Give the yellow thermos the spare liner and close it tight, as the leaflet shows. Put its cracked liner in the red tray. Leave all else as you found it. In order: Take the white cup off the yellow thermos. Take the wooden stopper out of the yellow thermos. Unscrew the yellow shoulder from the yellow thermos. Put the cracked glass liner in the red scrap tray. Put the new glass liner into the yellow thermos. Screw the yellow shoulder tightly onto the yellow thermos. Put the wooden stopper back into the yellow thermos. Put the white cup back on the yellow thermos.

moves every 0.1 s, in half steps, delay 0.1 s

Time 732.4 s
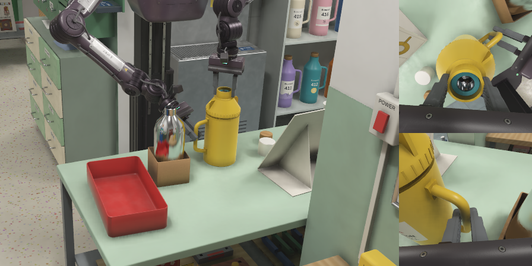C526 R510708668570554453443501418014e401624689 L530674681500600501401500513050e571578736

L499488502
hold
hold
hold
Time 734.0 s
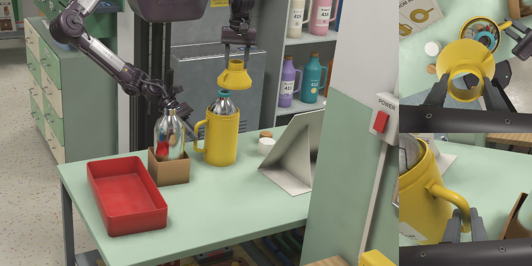C526 R510708668570554453443501418014e401624689 L540654697500600500400500502050e583560754

L540556565
L528580546
L514594526
L505598510
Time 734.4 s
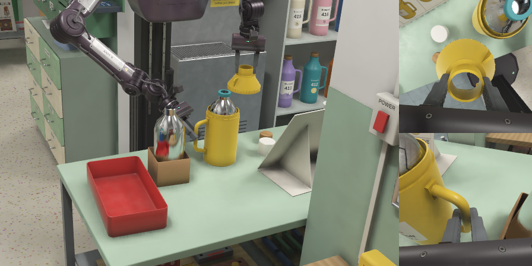C526 R510708668569554453443500418014e401624689 L550669712500600500400500502050e594570763

L501602503
L499602502
L499600504e495570477
L499600504e494572481
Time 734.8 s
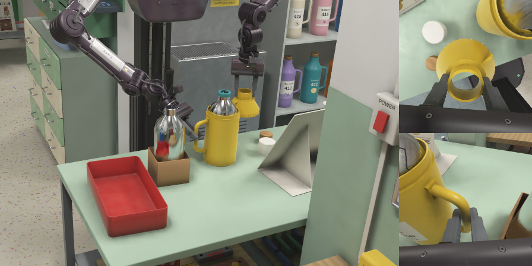C526 R510708668570554453444501417014e401624689 L550692713500600501400500502050e593584757

L501598503e486572480
L499592502e486566485
L499572502
L499550502
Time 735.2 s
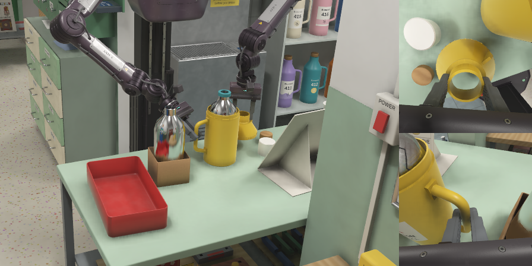C526 R510708668570554453444501417014e401624689 L550711713500600501400500502050e591595754

L500532500
R499498502497500501521 L499524504500500500518e496524501
L499512502
hold
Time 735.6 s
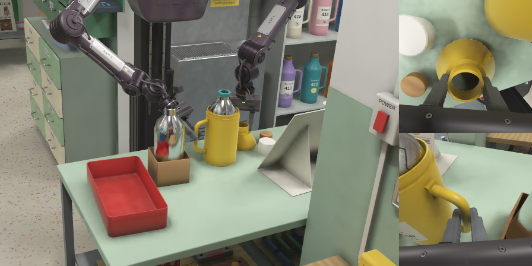C526 R510708668570554453444500417014e401624689 L550720713500600501400500502050e589602754

hold
L499500502
hold
R501498503500500500500
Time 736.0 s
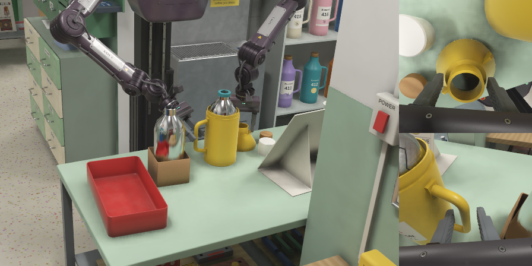C526 R510708668569554452444500417035e401624689 L550720713500600500400500502068e589602754

hold
R499498502
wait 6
R497498501
hold
